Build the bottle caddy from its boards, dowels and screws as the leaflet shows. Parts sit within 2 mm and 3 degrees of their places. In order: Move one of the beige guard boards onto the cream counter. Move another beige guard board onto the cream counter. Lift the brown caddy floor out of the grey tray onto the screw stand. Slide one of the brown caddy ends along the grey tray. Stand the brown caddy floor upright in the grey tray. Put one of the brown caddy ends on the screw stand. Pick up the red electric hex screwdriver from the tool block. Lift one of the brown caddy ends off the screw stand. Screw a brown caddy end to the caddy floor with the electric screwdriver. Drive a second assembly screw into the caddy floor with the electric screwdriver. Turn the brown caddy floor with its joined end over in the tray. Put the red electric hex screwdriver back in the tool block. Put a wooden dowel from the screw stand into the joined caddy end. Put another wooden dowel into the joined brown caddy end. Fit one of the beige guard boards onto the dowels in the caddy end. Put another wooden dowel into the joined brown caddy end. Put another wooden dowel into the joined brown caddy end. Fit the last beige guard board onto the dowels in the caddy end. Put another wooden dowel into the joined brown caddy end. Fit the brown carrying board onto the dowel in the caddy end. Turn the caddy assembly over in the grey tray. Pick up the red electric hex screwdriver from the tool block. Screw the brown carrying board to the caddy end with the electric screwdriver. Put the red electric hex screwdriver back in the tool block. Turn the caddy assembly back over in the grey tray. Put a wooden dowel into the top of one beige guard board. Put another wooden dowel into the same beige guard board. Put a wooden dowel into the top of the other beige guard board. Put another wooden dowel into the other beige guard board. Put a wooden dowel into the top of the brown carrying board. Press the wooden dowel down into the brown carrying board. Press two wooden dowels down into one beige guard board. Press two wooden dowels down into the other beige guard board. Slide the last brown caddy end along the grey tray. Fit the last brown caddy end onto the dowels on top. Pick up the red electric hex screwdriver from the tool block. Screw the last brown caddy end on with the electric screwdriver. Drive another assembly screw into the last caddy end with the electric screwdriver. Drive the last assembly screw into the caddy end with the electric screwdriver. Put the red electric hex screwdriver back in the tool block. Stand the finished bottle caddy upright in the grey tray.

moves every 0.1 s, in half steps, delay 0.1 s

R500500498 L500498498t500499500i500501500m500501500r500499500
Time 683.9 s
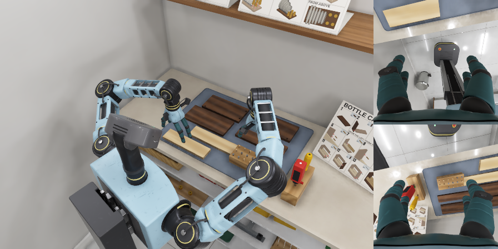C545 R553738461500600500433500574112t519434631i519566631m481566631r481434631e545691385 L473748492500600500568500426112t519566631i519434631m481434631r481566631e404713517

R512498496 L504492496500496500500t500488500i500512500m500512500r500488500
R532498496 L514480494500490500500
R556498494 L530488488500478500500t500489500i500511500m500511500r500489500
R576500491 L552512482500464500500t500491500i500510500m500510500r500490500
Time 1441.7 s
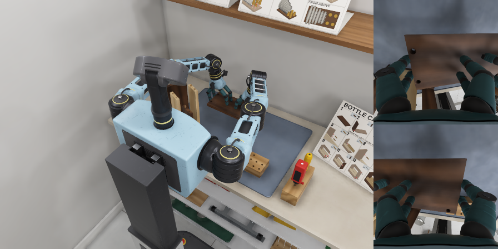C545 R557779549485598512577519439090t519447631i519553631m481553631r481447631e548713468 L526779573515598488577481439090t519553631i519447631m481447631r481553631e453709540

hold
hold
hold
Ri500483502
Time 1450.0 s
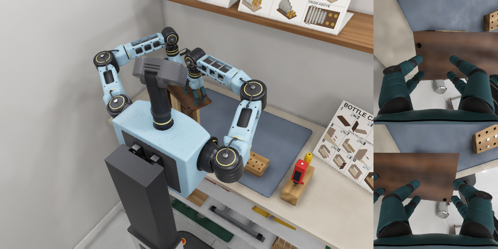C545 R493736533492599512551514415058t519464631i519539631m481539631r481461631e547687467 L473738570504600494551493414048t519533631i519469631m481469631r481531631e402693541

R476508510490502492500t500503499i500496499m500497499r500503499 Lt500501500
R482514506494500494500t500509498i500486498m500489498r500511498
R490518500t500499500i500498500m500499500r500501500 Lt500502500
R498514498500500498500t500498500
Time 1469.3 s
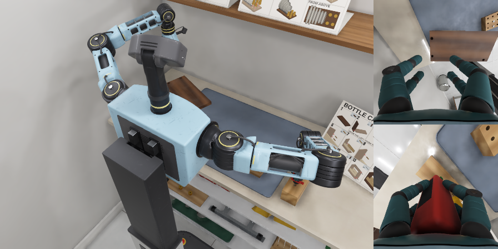C545 R600785453499600501486499599021t519482629i519520630m481517630r481484630e587689389 L470711574501600500551500414050t519533631i519467631m481467632r481533631e402672540

R498476498
R498462498
R498452498
R498438498t499525487i501459474m501463476r501537476
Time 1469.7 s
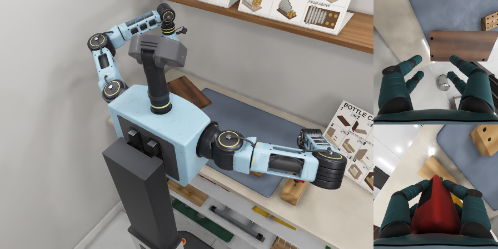C545 R600781453499600501486499599021t519482629i519520630m481517630r481484630e586688387 L470711574501600500551500414050t519533631i519467631m481467632r481533631e402672540

R498432498t499528484i501456468m501459471r501540471
R498430498t499531481i501453463m501456466r501543466
R496432498i501453463m501456466r501543466
R496438500m501456466
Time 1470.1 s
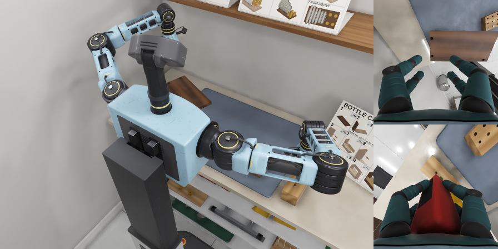C545 R600770453499600501486499599020t520483629i519519630m481517630r481484629e585687383 L470711574501600500551500414050t519533631i519467631m481467632r481533631e402672540

R498448500t498530482i501453463m501456466r501543467
R498466500
hold
hold
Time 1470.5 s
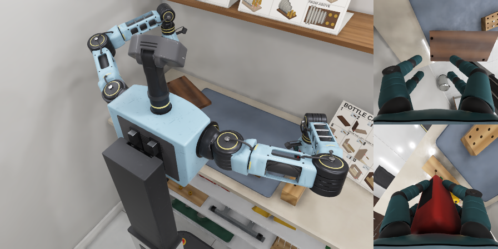C545 R600763453499600501486499599020t519483629i519519630m481517630r481484629e584685380 L470711574501600500551500414050t519533631i519467631m481467632r481533631e402672540

R498496498
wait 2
R500496474500498500500 L510504478492500498500t500512500i500488500m500488500r500512500
R502496448500496500500 L526508456482500494500t500518500i500482500m500482500r500518500
R503494420500494500500 L541514430470500492500r500517500
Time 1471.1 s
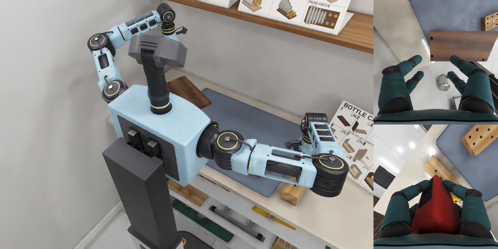C545 R600762452499600501486499599020t519483629i519519630m481517630r481484629e584685380 L471711573502600499551499414054t519536631i519465631m481465632r481534631e402672540

R505494402500492500500 L551516412462500490500t500508500
R505492384500490498500 L559516394454500488500
R507494370500488498500e425524409 L565514382446498488500
R507494362498488498500e411526405 L565508372438498490500
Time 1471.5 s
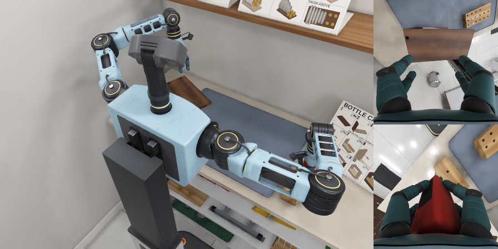C545 R601762437499600501482498598020t519483629i519519630m481517630r481484629e576688366 L479714559506598480550479416085t519551631i519449631m481450632r481550631e406674542

R507494358498488500500e405526415 L561500366434496492500
R507492354498488500500e403520427 L557488366430494497500
R507492354498486500500e404514437 L553480368430492501500
R507492356498486498500 L547470374428490505500
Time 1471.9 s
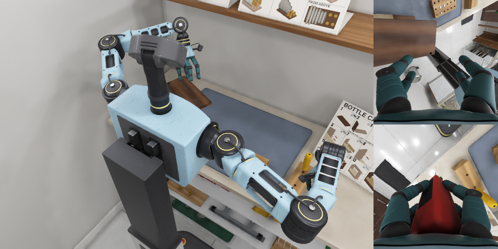C545 R603761413499600502475498597020t519483629i519519630m481517630r481484629e560692350 L491714536511584447550449430086t519551631i519449631m481449632r481551631e411677544

R507492360498488498500 L543464380428490507500e534524508
R505492372498490498500e430500471 L537456390430490511500e530522506
R505494386498490498500e442500478 L535450400430490515500
R503494406498492498500e458502486 L531446410430490519500
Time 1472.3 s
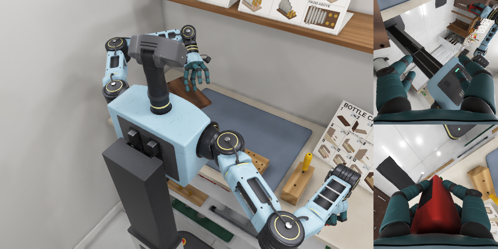C545 R605760389500600502468498595020t519483629i519519630m481517630r481484629e545693342 L499708515512556418556428459086t519551631i519449631m481449632r481551631e417680545

R503494422498492500500e470496490 L531442420432490522500
R502494440e480498494 L530440432432492524500
R500494456500496500500 L530438440434492526500
R498496474 L530438450434494530500
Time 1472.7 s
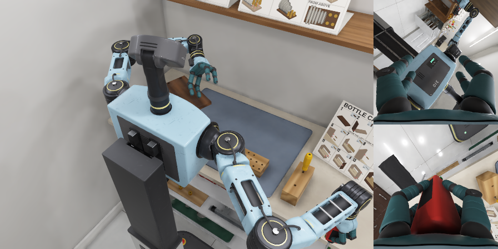C545 R606760375500600501463499593020t519483629i519519630m481517630r481484629e538693340 L506698500512523403566426491086t519551631i519449631m481449632r481551631e422685546

L530440456436496532500
R496496496498500498500t499530483i501453463m501456466r501542468 L530442466436496534500
Ri501453463m501456466r501542468 L532444472436498534500
Ri501453463m501456466r501542468 L534448482438498536500e522532496
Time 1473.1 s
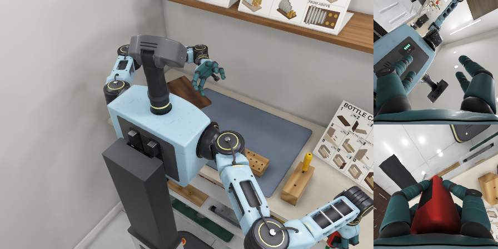C545 R606760371500600501462499593020t519483629i519519630m481517630r481484629e537693340 L511686492513488402579441518086t519551631i519449631m481449632r481551631e427690546

Ri501453462m501456465r501542467 L534452488440500538500e522528496
R498496500i501453462m501456465r501542467 L536458494440502540500e522530494
Ri501453463m501456466r501542468 L538462496440504540500e524536492
Ri501453463m501456466r501542468 L540468502442504540500e520534492
